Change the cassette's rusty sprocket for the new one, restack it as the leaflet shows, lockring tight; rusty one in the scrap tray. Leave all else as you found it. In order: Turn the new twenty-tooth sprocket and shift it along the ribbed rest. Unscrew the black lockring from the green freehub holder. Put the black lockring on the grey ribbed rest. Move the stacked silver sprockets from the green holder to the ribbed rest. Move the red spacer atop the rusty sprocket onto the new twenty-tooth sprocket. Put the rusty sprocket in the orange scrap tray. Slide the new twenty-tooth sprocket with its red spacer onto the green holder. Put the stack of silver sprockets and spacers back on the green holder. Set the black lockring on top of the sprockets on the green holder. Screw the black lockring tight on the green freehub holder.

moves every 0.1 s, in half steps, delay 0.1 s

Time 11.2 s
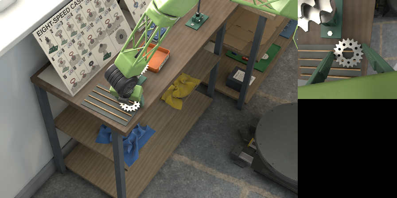C551 R484853537511593534595500470083e540699534

R499498498500500500493
R499498498500500500504
R500500500
hold
hold
hold
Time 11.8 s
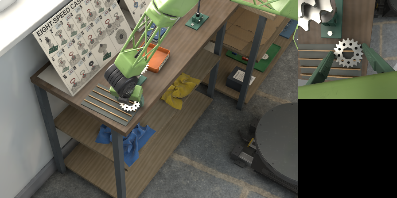C551 R484853537511593534595500470083e540699534

R500488500
R499476498500498500500
R496474495500488500500
R490482489500474500500
R486490484500456500500
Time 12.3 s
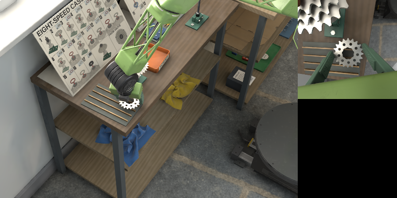C551 R483848536508593535597500477083e542696534

R483494482500442500500
R480498481500436500500
R479500479500434500500
R482500475500432500500
R482502475500432500500
